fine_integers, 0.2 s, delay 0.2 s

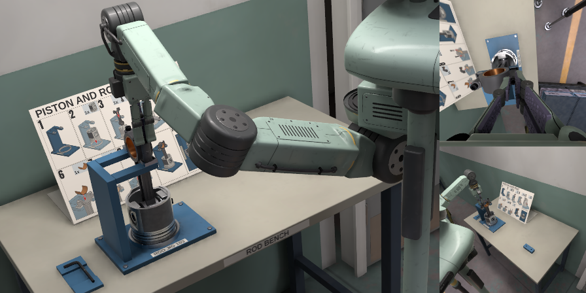R 687 155 1050, 0 0 -100, -83 56 -1, 9. Base. Camera -239 1142 1711, 53 -71 -47, -83 -54 -11
68717,15490,105013,-14692,27730,-62,853,0,0,0

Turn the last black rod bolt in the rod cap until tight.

68619,15514,105013,-1964,31344,-68,0,-2,-16,0
